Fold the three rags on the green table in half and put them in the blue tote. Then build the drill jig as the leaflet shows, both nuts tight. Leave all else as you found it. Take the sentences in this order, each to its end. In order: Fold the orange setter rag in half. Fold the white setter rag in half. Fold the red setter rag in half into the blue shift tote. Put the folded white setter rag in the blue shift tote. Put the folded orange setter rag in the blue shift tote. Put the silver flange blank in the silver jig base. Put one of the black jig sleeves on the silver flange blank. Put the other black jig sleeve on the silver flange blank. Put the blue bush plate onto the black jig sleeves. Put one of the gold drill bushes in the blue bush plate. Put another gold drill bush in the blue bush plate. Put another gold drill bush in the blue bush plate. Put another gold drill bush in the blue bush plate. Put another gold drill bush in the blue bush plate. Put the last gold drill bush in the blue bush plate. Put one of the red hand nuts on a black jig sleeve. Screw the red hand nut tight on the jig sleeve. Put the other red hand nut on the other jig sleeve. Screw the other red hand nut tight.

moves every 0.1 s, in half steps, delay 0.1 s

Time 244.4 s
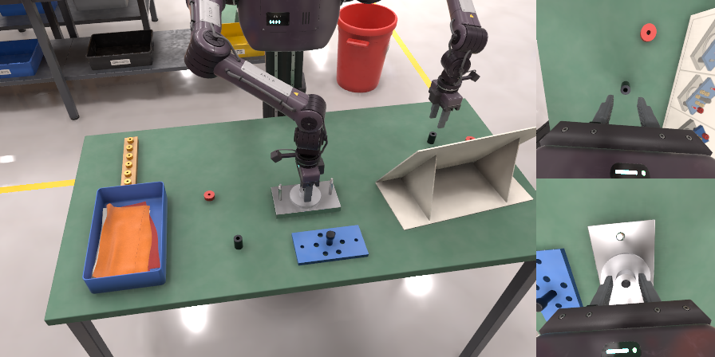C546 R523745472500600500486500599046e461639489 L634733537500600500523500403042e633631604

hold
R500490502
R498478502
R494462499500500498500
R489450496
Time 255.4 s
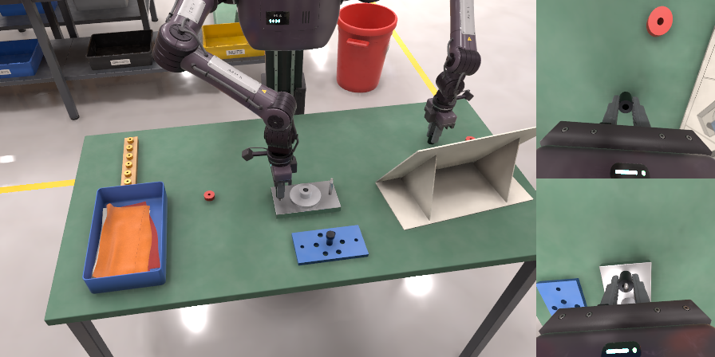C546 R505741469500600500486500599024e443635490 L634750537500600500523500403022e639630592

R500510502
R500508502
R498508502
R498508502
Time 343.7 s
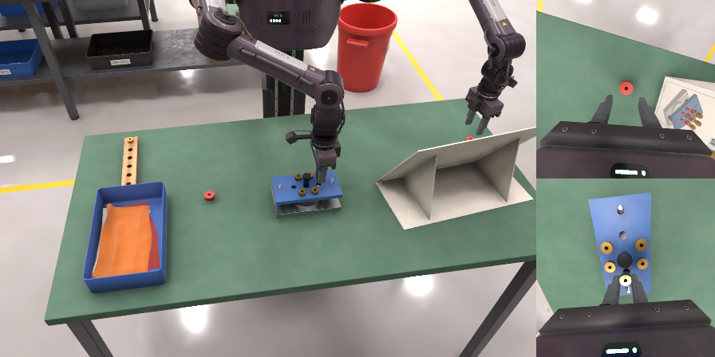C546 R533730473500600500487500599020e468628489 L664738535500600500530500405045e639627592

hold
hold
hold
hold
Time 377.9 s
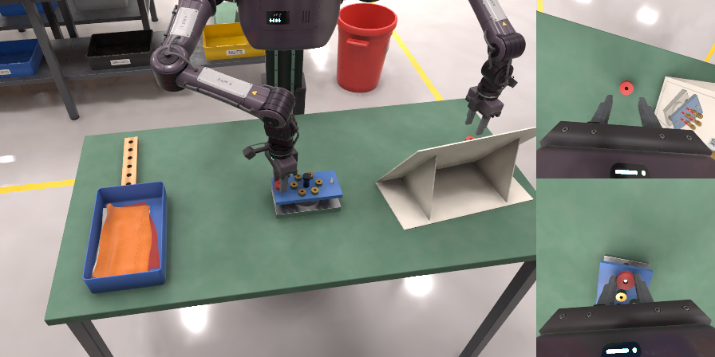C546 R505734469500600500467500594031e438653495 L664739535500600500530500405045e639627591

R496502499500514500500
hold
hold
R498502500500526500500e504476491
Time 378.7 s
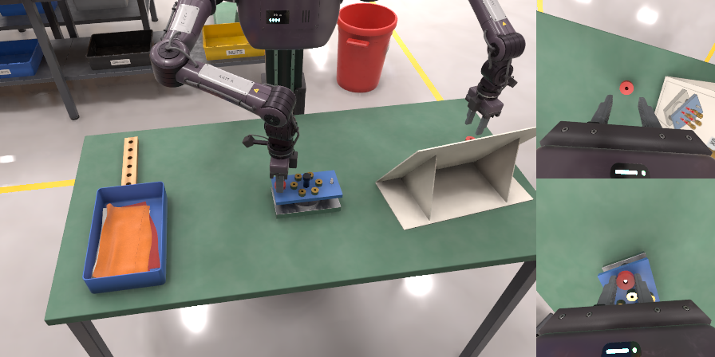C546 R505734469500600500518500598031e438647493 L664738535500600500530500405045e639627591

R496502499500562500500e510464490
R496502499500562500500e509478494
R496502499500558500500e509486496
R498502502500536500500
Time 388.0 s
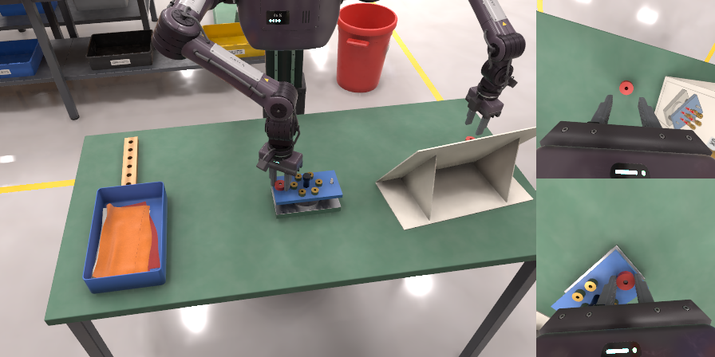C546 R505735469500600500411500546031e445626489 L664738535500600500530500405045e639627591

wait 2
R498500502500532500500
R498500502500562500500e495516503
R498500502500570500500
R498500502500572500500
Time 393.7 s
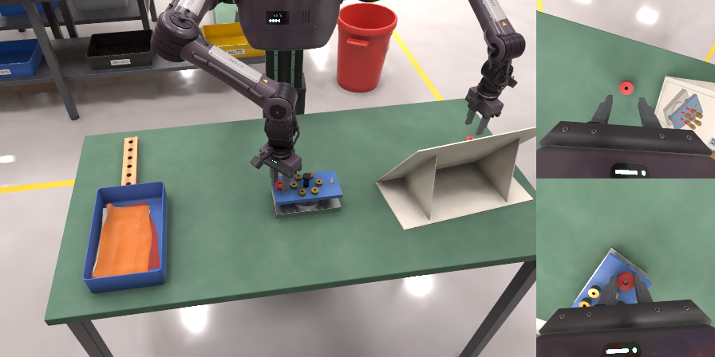C546 R505735469500600500428500569029e444628489 L664738535500600500530500405045e639627591

R500498502500572500500
R500498502500572500500
R500498502500572500500e502516500
R500498502500572500500
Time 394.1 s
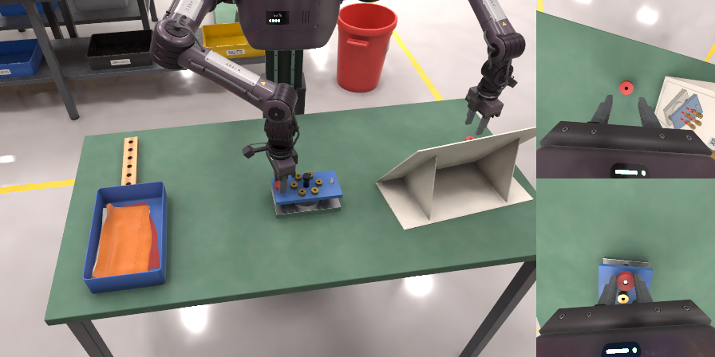C546 R505735469500600500474500597029e442633490 L664738535500600500530500405045e639627591

R500498502500572500500
R500498502500572500500
R500498500500572500500
R500498500500572498500
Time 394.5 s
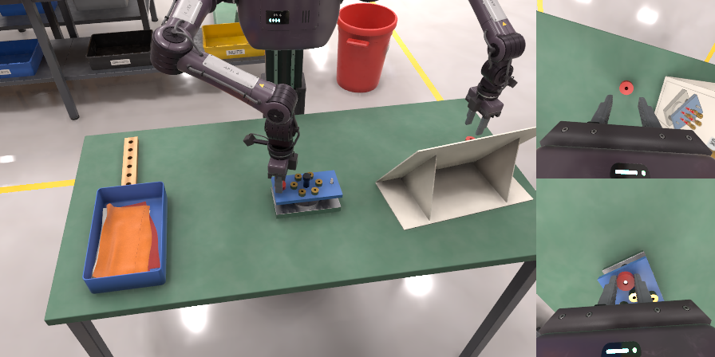C546 R505735469499600500528500596029e440637490 L664738535500600500530500405045e639626591

R500498500500572498500e500514502
R500498500500568500500
R500498500500542500500
hold
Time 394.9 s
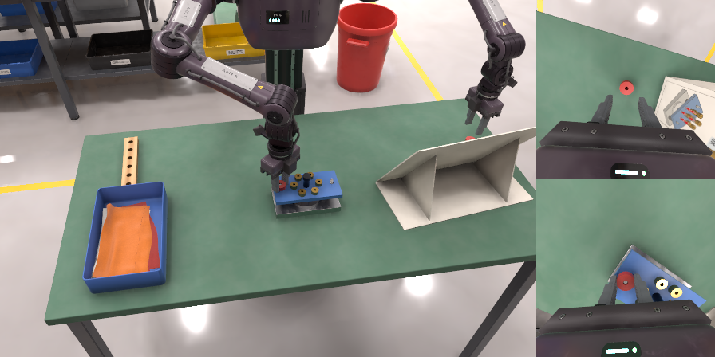C546 R505735469499600500571501570029e440641491 L664738535500600500530500405045e639627591

R500498500500502498500
hold
R500498500500500498510
hold
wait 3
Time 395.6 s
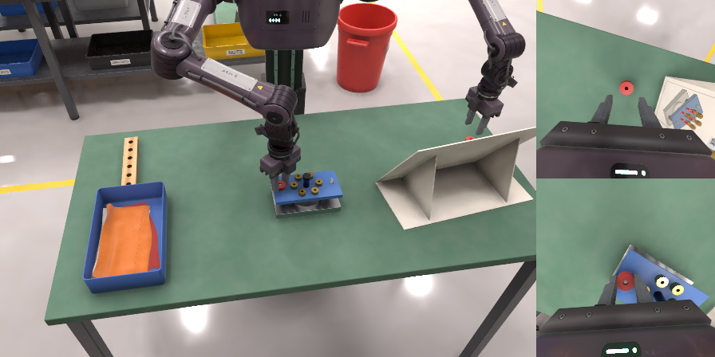C546 R505735469499600500573500568029e439641491 L664738535500600500530500405045e639627591

R497498504500500500500
R497498504500494500500
R497498504500464500500
R497500504500434500500
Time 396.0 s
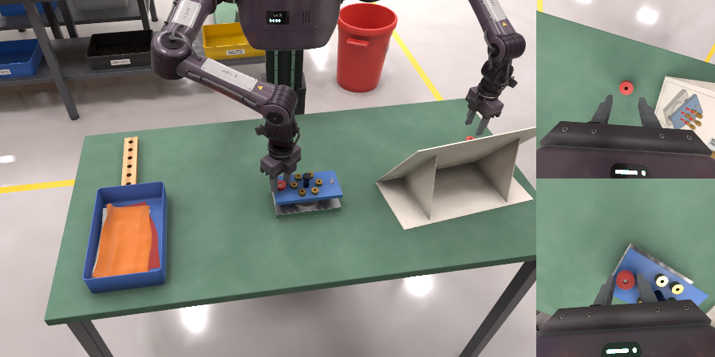C546 R505735469500600500572500570039e439641491 L664739535500600500530500405045e639627591

R499500504500420500500
R500498502500416500500e511474494
R498498502500416500500
R497498504500418500500
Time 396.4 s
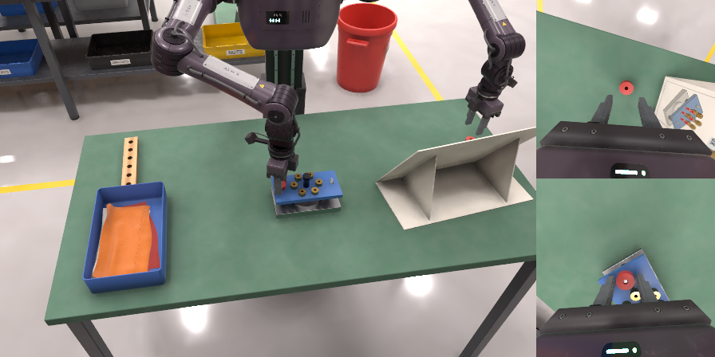C546 R505735469500600500523500597039e441637490 L664739535500600500530500405045e639627591

R497498504500418498500
R498498502500416500500e513476497
R498500502500416500500
R500498502500418500500
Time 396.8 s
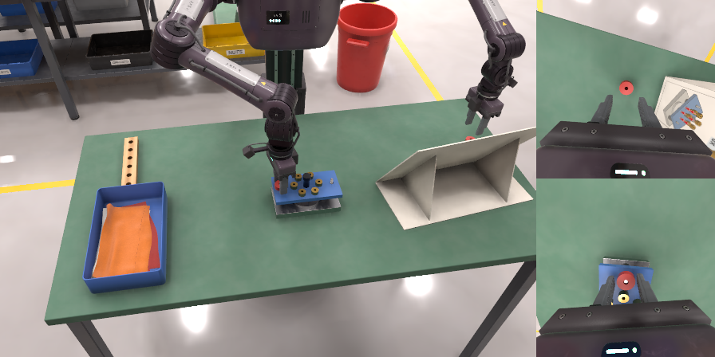C546 R505735469500600500461500592039e442632489 L664738535500600500530500405045e639627591

R498498502498418500500e515472497
R498498502498422498500
R498498502500452498500
R498500502500484500500
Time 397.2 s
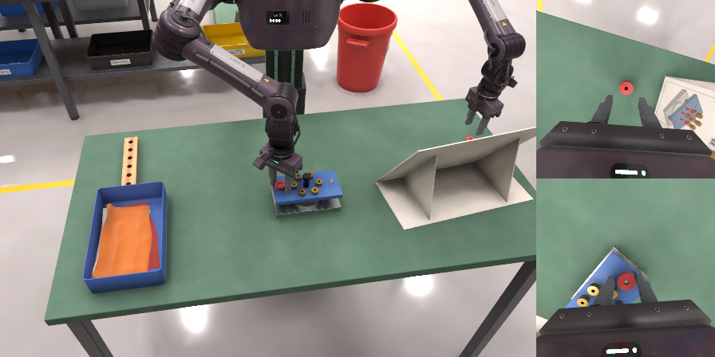C546 R505735469500600500415500552039e445627489 L664739535500600500530500405045e639627591

hold
R497498504500502500461
hold
R498498502500500500500
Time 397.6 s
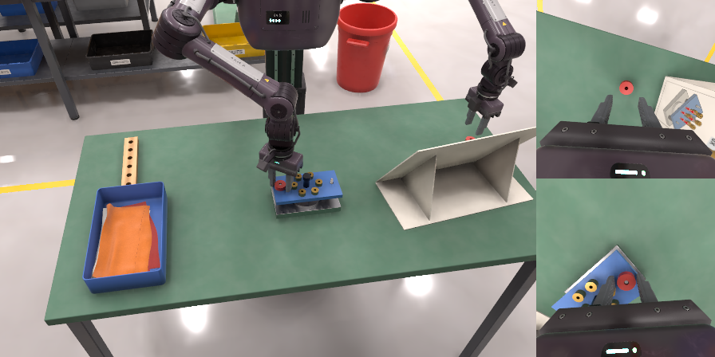C546 R505735469500600500411500546039e445626489 L664739535500600500530500405045e639627591

hold
hold
hold
hold
hold
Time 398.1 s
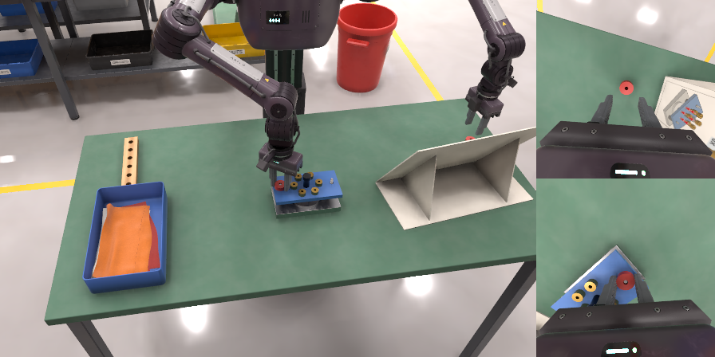C546 R505735469500600500411500546031e445626489 L664738535500600500530500405045e639627591

R500500500500530500500
R500500500500560500500
R500500500498572500500
R500500500498574500500
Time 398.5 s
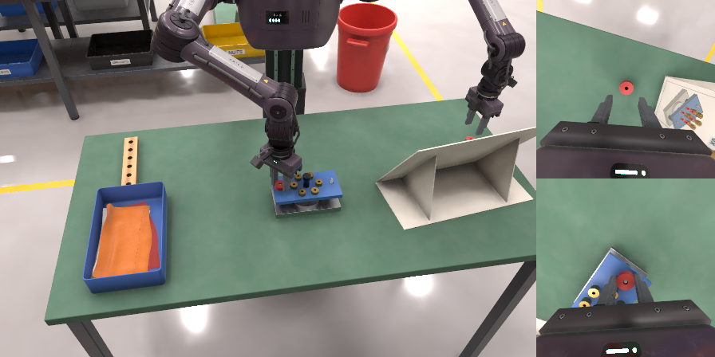C546 R505735469500600500428500569031e444628489 L664738535500600500530500405045e639627591

R500500500500572500500
R500500500500572500500e498518502
R500500500500572500500
R500500502500574500500
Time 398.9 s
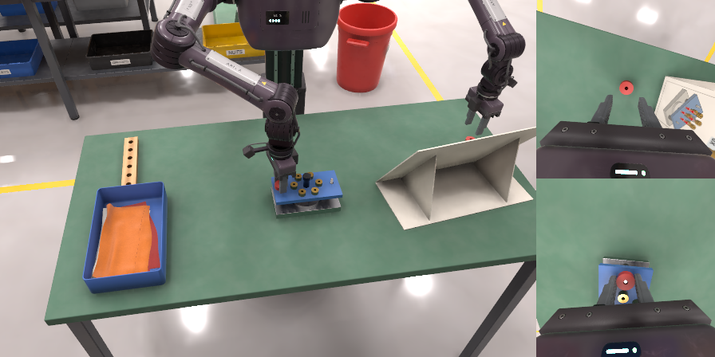C546 R505735469500600500474500597031e442633490 L664739535500600500530500405045e639627591

R500500502500574500500
R500500502500572500500e500512502
R500500502500572500500
R500500502500572500500
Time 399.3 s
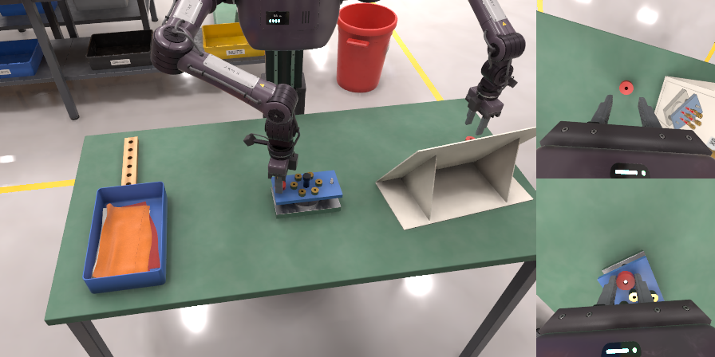C546 R505735469500600500529500596031e441637490 L664738535500600500530500405045e639627592

R500500502498572500500
R500500502498566500500
R500500502500540500500
R500500502500514500500
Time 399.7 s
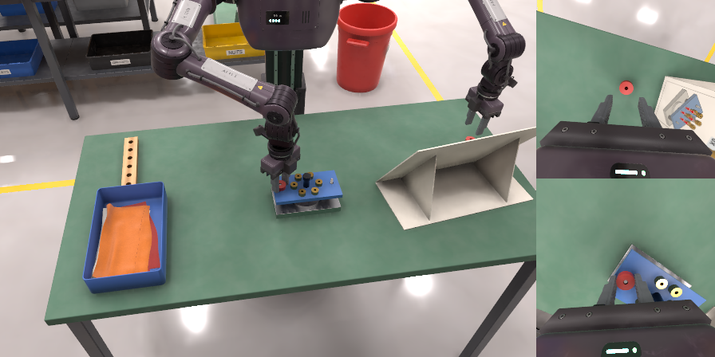C546 R505735469500600500571500570031e440641491 L664738535500600500530500405045e639627591

hold
hold
R500500502498500500510
R500500502498500500508
hold
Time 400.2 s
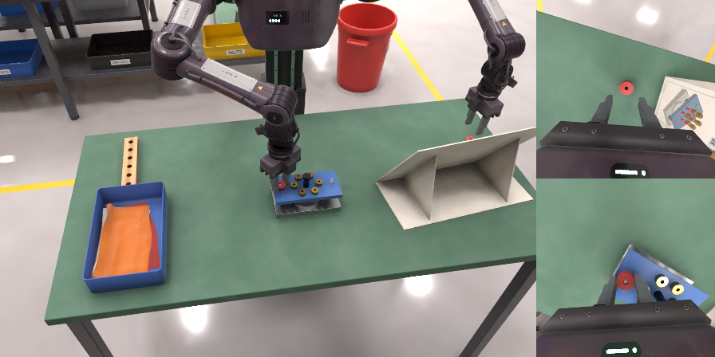C546 R505735469500600500573500568031e439641491 L664738535500600500530500405045e639627591

hold
R498498502
hold
R498498502500480500500
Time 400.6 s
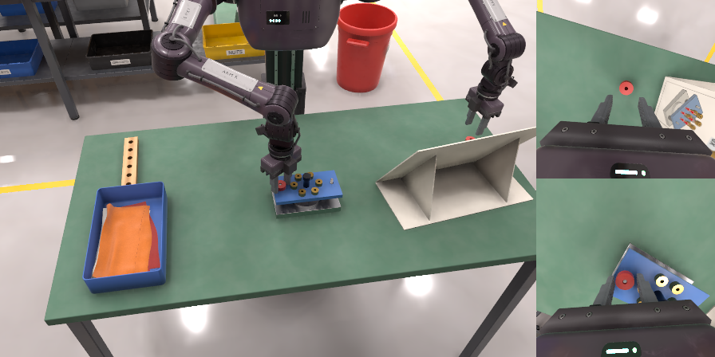C546 R505735469500600500573501568039e440642491 L664739535500600500530500405045e639627592

R497498504500446500500
R498498502500424500500e507476495
R498500502500418500500
R498500502500418500500
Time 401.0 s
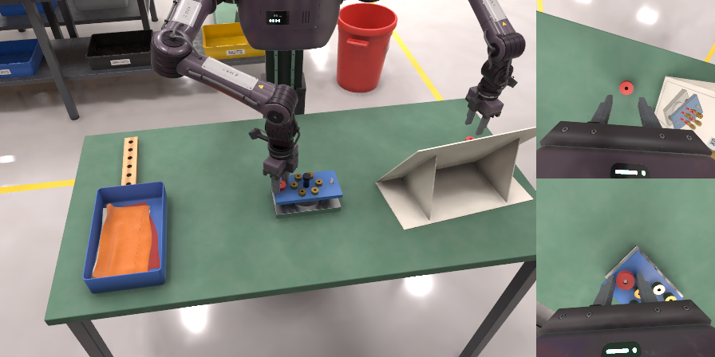C546 R505735469500600500546500589039e440639491 L664738535500600500530500405045e639627591

R497500504500418500500
R498498502500416500500
R497498504500416500500e511474496
R500498502500418500500
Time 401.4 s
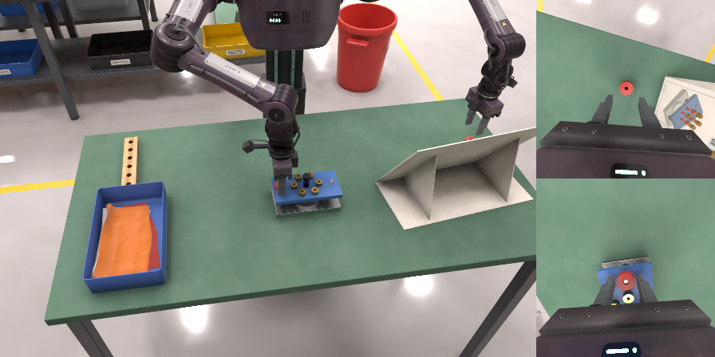C546 R505735469500600500484500599039e441635490 L664739535500600500530500405045e639627591

R498498502500418500500
R498498502500416500500
R498498502500416498500e513474497
R497500504500436500500
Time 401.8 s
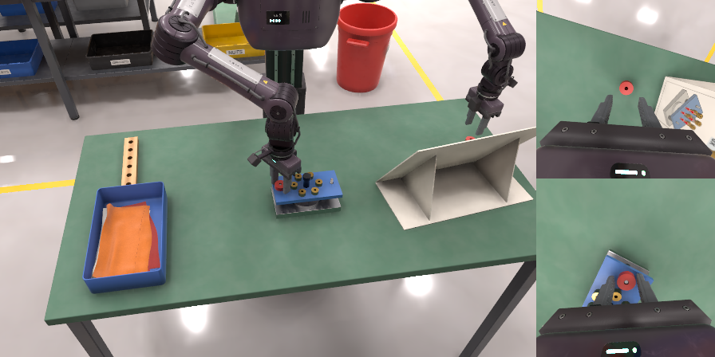C546 R505735469500600500428500569039e444629489 L664739535500600500530500405045e639627591

R497498504500470500500
hold
hold
R498498502500502500461
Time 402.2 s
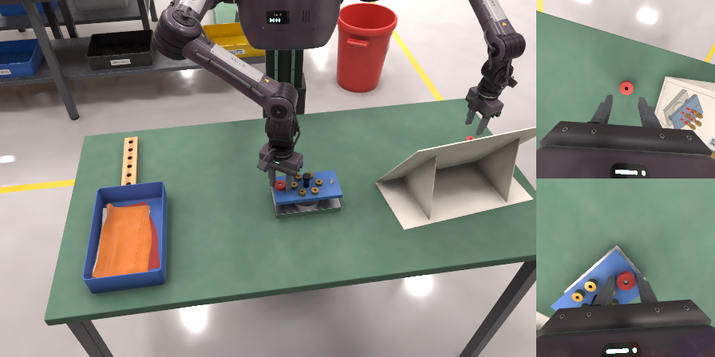C546 R505735469500600500411500545039e445626489 L664739535500600500530500405045e639626591

hold
hold
hold
hold
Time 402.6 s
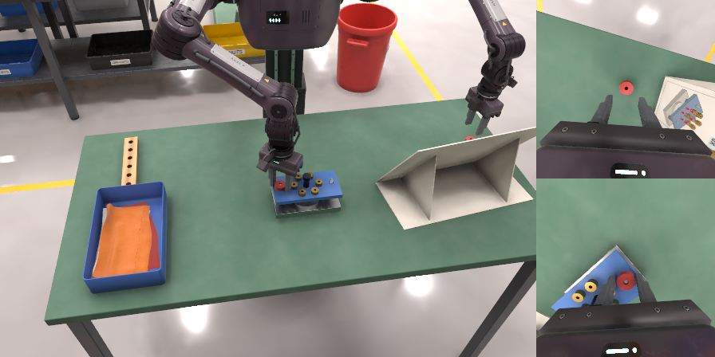C546 R505735469499600500411499546030e445627489 L664739535500600500530500405045e639626591

hold
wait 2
R500500500498530500500
R500500500498560500500
R500500500498570498500
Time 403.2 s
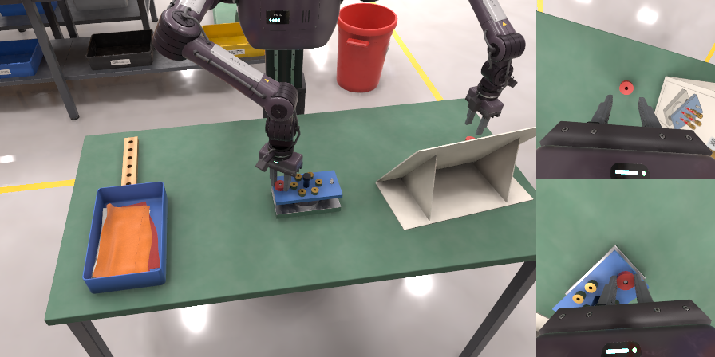C546 R505735469499600500416499554030e445627489 L664738535500600500530500405045e639626591

R500500500498572498500e491516502
R500500500500574500500
R500500500500574500500
R500500500498572500500
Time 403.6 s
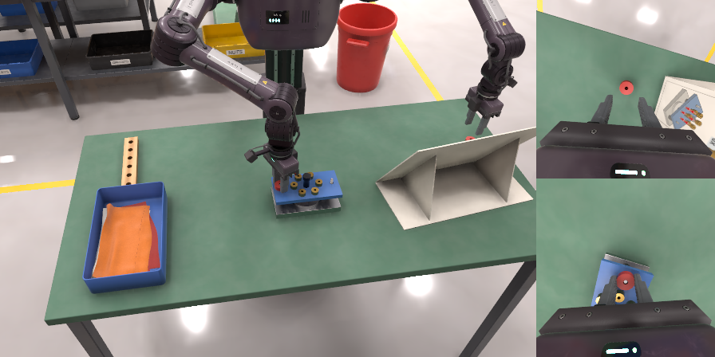C546 R505735469499600500455500589029e443631489 L664738535500600500530500405045e639627591

R500500502498572500500
R500500502500572498500
R500500502500572498500
R500500502500572500500e500514502
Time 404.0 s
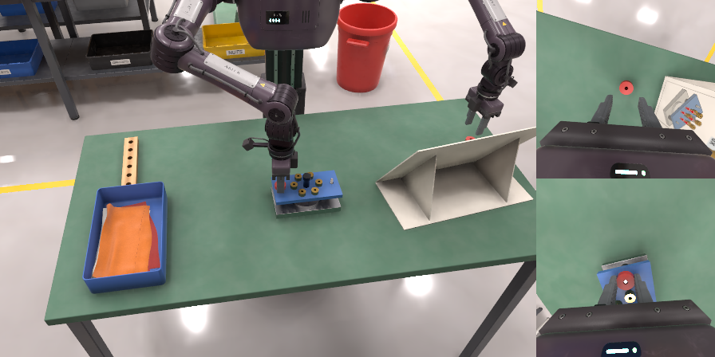C546 R505735469500600500508500600029e441637490 L664738535500600500530500405045e639627591

R500500502500574500500
R500500502500572500500
R500500502500568500500
R500500502498542500500
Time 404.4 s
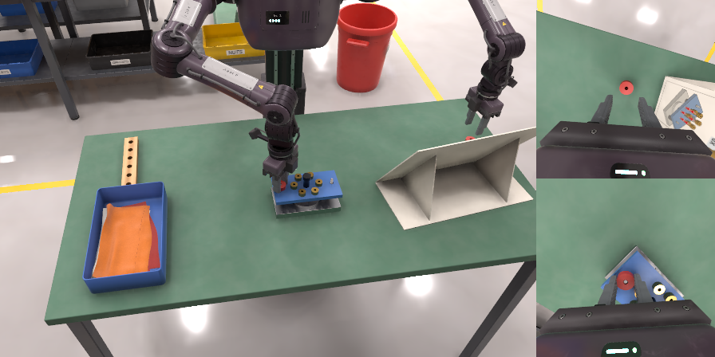C546 R505735469500600500559500581029e440640491 L664738535500600500530500405045e639627591

R500500502498514500500
hold
hold
R500500502500500500510
hold
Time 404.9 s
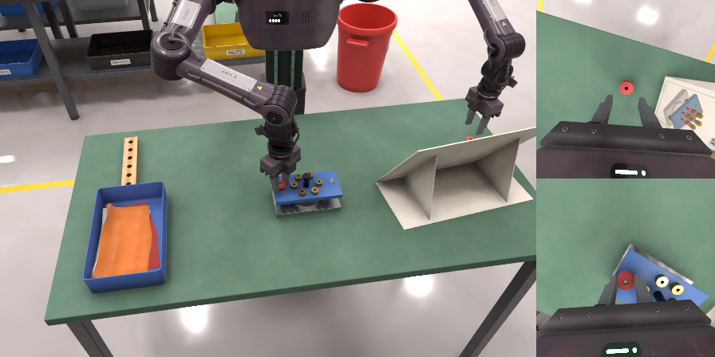C546 R505735469500600500573500568029e439642491 L664738535500600500530500405045e639627591

hold
hold
hold
hold
R495498503500482500500
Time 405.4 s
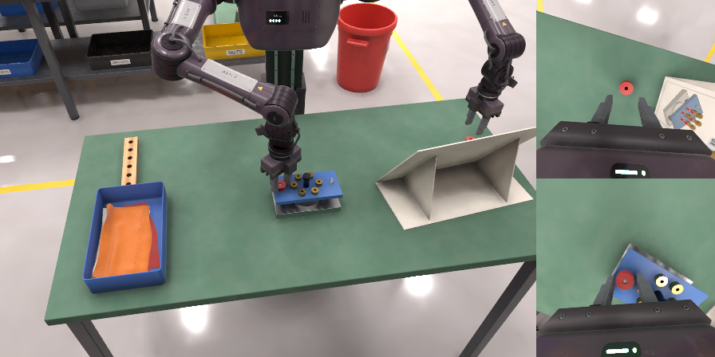C546 R505735469500600500573500568039e440642491 L664739535500600500530500405045e639627591

R495498503500448500500
R498498502500424500500e511478494
R500498502500418500500
R500498502500418500500
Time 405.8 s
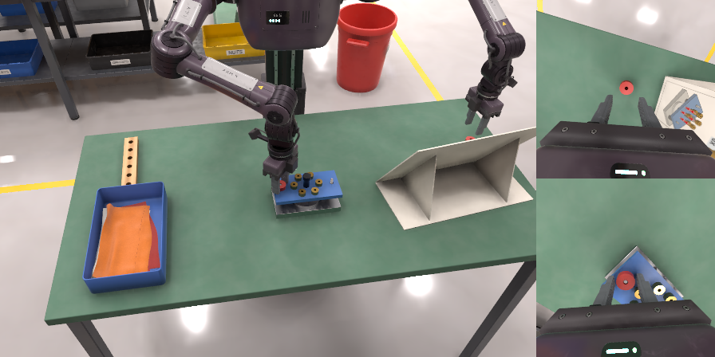C546 R505735469500600500546500589039e440639491 L664738535500600500530500405045e639627592

R497500504500418500500
R498498502500416498500e509474496
R498498502500416498500
R498498502498418500500
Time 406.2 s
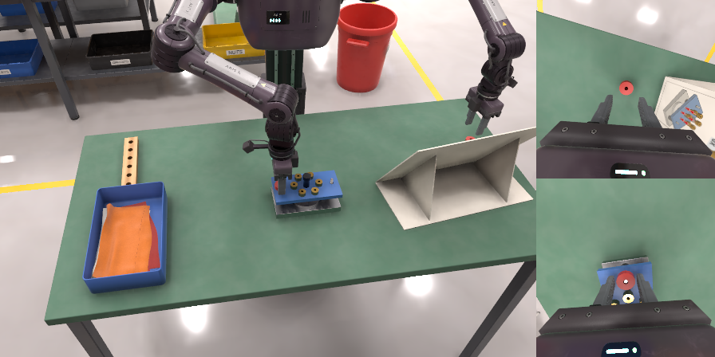C546 R505735469500600500484499599039e442634490 L664739535500600500530500405045e639627591

R497500504498418500500
R498500502500416500500e517474495
R498498502500416500500
R498498502500436500500
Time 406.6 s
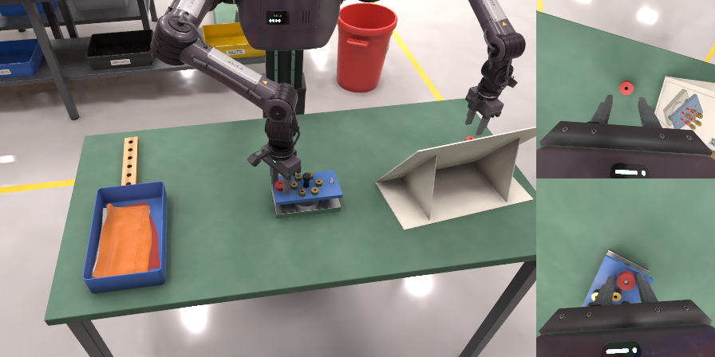C546 R505735469500600500428500570039e444629489 L664739535500600500530500405045e639627592

R498498502500472500500
hold
hold
R498498502500500500461
hold
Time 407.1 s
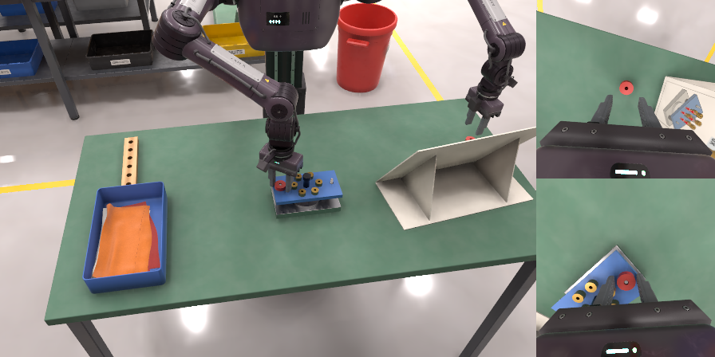C546 R505735469499600500411499546039e445627489 L664738535500600500530500405045e639627592

hold
hold
hold
hold
hold
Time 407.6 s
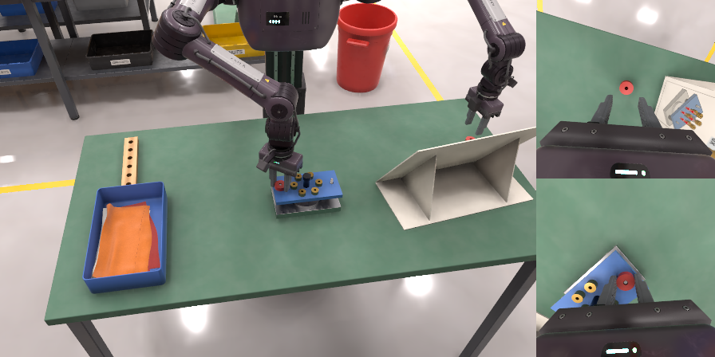C546 R505735469499600500411499546031e445627489 L664738535500600500530500405045e639627592

hold
R500500502498530498500
R500500502498560498500
R500500502498572498500
R500500502500572498500
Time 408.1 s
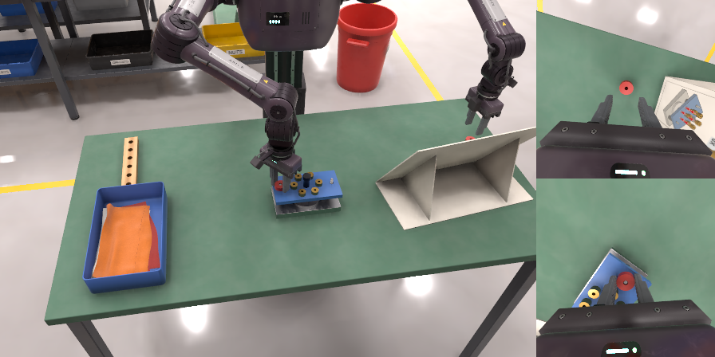C546 R505735469499600500428500569031e444629489 L664738535500600500530500405045e639627592

R502500502500572500500e495518503
R502500502500572500500
R502500502500572500500
R502500502498574498500
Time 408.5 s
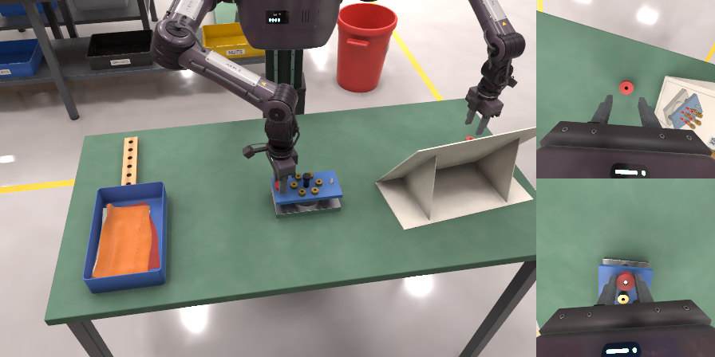C546 R505735469499600500475500597031e442633490 L664738535500600500530500405045e639626591

R502500502498572498500e498516502
R502500500500572500500
R502500500500572500500
R502500500498572498500
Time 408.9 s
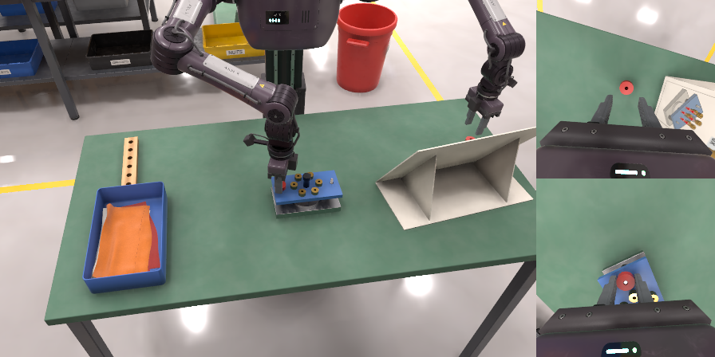C546 R505735469499600500529500596031e441637490 L664738535500600500530500405045e639627591

R500500500498572498500
R500500500498568500500
R500500500500542500500
hold
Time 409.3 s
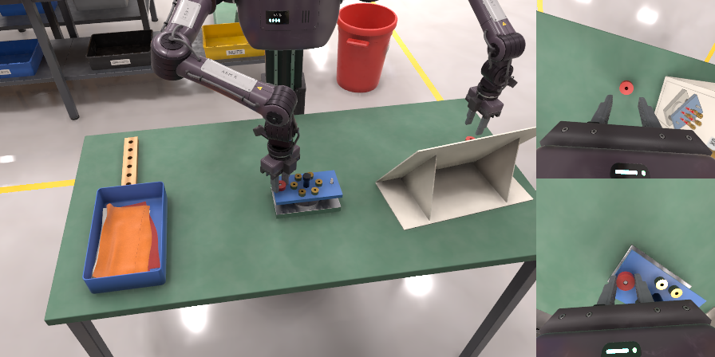C546 R505735470499600500571500570031e439642491 L664738535500600500530500405045e639627591

R500500500498504500500
hold
hold
R498498502500500500500
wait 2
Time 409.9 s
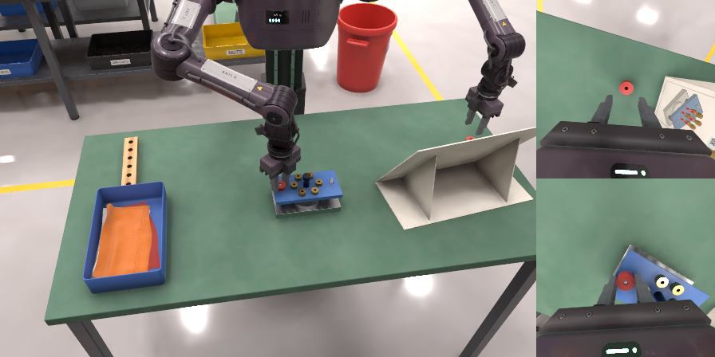C546 R505735470499600500573500568031e439642491 L664739535500600500530500405045e639627591

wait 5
R498498502500500500510
R498498502500500500508
hold
hold
hold
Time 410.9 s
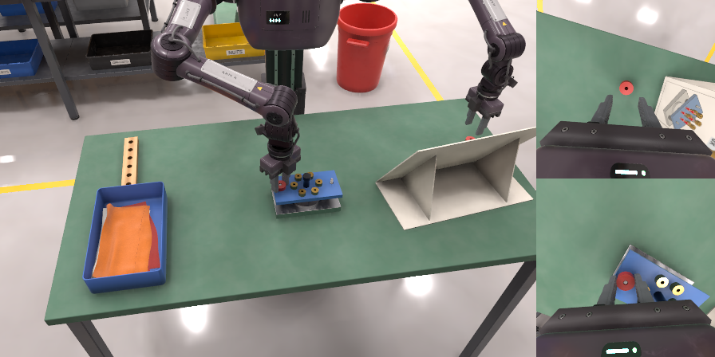C546 R505735469499600500573500568033e439642491 L664739535500600500530500405045e639627591

R497500504
hold
R500500502498478498500e509480494
R500500502498442498500
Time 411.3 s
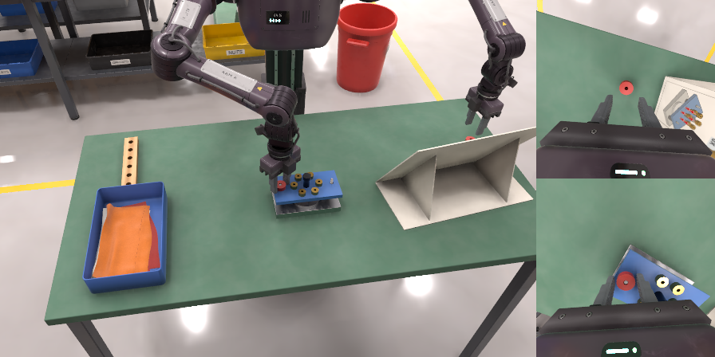C546 R505735469499600500573500568039e439642491 L664739535500600500530500405045e639627591

R500498500500422500500e518470491
R500498502500418500500
R500498502500416500500
R497498504500416500500
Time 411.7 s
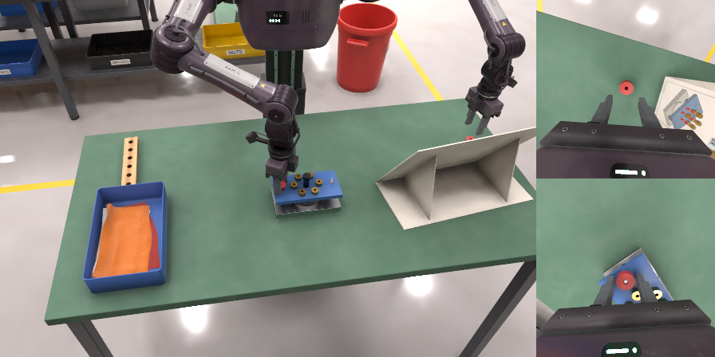C546 R505735469500600500530500595039e441636490 L664739535500600500530500405045e639627591

R498498502500416500500
R498498502500418500500
R498498502498418498500
R498500502500416500500
